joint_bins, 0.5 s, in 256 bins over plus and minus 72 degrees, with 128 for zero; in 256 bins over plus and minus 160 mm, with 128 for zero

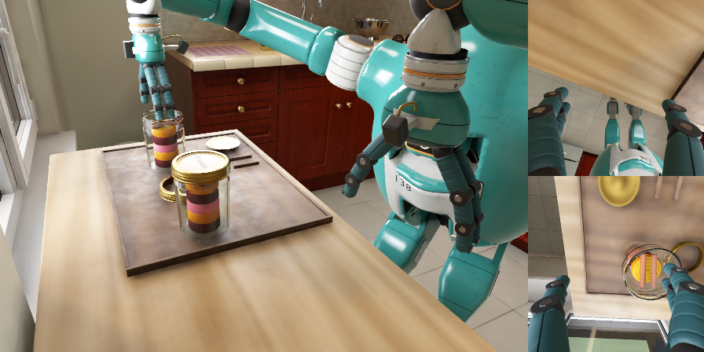R joints 116 106 -75 93 106 -101 -60, 457 -482 132, 0 0 -100, 24 97 0, 126, tips 0 -75 146, 12 74 146, -12 74 146. L joints 127 59 -70 105 -71 98 -13, 462 91 130, 0 0 -100, 0 -100 0, 126, tips 0 75 145, 12 -74 147, -12 -74 147. Torso joints 371. Base. Camera 857 243 363, -64 -63 -45, -71 71 2

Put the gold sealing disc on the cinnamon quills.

126 128 127 129 128 131 128 255 128 128 128 128 128 128 128 128 128 128 128 128 128 128 128 128 255 128 128 128 128 128 128 128 128 128 128 128 128 128
